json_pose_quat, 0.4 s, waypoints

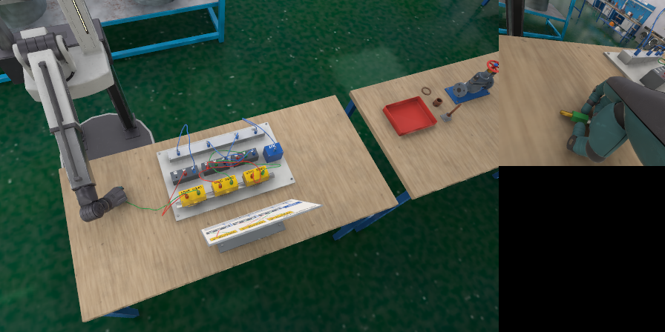R 597 81 796, -18 -10 -98, -57 82 2, 3, tips 18 32 104, 19 62 105, 7 36 86, -8 31 78, -18 32 70. Base. Camera 1257 347 2276, -38 23 -90, 35 93 9
{"arm": {"position": [0.597, 0.081, 0.796], "rotation": [0.101, 0.298, -0.949, 0.019], "gripper": 0.003, "thumb": [0.018, 0.032, 0.104], "index": [0.019, 0.062, 0.105], "middle": [0.007, 0.036, 0.086], "ring": [-0.008, 0.031, 0.078], "little": [-0.018, 0.032, 0.070]}, "base": [0.000, 0.000, 0.000]}

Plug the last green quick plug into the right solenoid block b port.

{"arm": {"position": [0.596, 0.081, 0.794], "rotation": [0.102, 0.299, -0.949, 0.018], "gripper": 0.000, "thumb": [0.018, 0.035, 0.102], "index": [0.020, 0.056, 0.102], "middle": [0.007, 0.035, 0.084], "ring": [-0.008, 0.030, 0.075], "little": [-0.017, 0.032, 0.068]}}
